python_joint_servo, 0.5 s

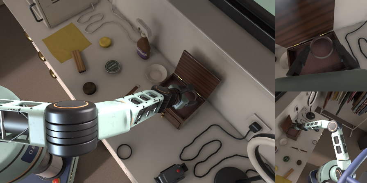R joints 8 70 38 86 24 -12 111, 747 272 156, 58 45 -68, 61 -79 0, 67. Torso joints 288. Camera 574 -168 1066, -4 43 -90, 99 12 1
arm.servo_j([0.146, 1.217, 0.660, 1.508, 0.412, -0.201, 1.944])
arm.gripper.move(0.067)
torso.move(0.288)

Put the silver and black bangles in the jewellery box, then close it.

arm.servo_j([0.159, 1.323, 0.688, 1.458, 0.358, -0.226, 1.915])
arm.gripper.move(0.057)
